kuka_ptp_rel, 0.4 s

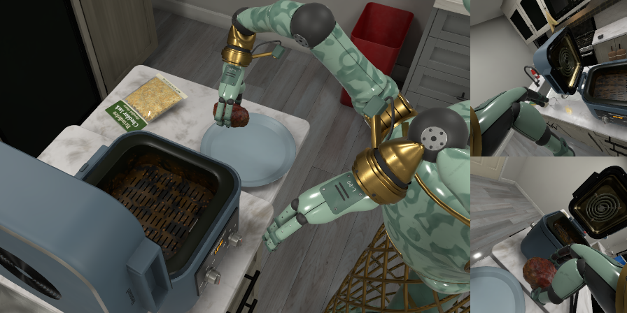R joints 144 19 -61 93 59 -80 -135, 317 -385 211, 0 0 -100, 70 72 0, 44, tips 13 11 104, 18 67 105, 4 67 105. L joints 152 22 85 85 110 91 -105, 364 41 450, 8 -18 -98, -99 -13 -6, 81, tips 13 10 103, 18 -89 104, 3 -89 105. Torso joints 784. Camera 546 300 975, -20 -59 -78, -94 33 0

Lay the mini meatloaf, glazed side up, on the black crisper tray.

R: PTP_REL {A1 -1.84, A2 -12.47, A3 4.80, A4 -5.79, A5 7.09, A6 -1.02, A7 19.24}
R: GRIP(28.9)
L: PTP_REL {A1 -3.82, A2 5.50, A3 -4.50, A4 8.81, A5 -8.88, A6 -11.95, A7 16.47}
